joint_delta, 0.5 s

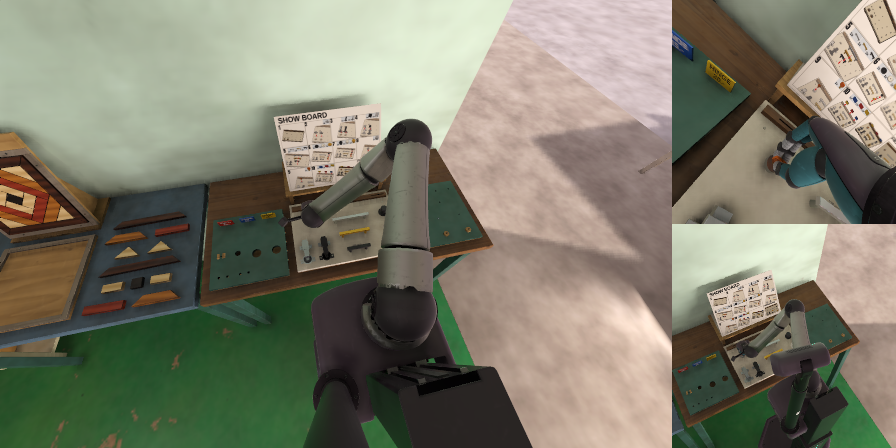R joints 18 74 44 111 40 -52 -62, 512 147 926, 1 -3 -100, 100 6 0, 0, tips 16 37 124, 23 52 125, 7 50 125, -10 43 55, -22 42 51. Torso joints 883. Base. Head -12 60. Camera 8 141 1752, 49 -10 -87, -20 -98 0

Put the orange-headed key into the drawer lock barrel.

R498504497495498502501500t500504499i499497499m499497499r500500500l500500500
